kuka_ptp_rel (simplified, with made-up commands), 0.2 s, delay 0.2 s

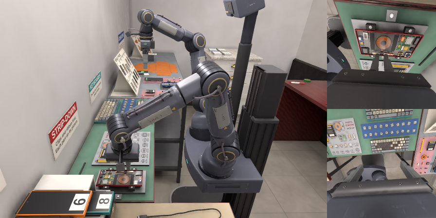R joints -12 11 16 63 -23 114 20, 395 -206 325, 0 0 -100, 0 -100 0, 110. L joints -8 21 -26 92 7 68 70, 456 279 51, 0 -31 -95, 100 -1 0, 13. Torso joints 373. Base. Camera 355 907 604, -5 -90 -44, -100 4 3

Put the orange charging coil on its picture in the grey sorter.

L: PTP_REL {A1 0.41, A2 0.59, A3 0.07, A4 0.30, A5 0.28, A6 -0.84, A7 -0.47}
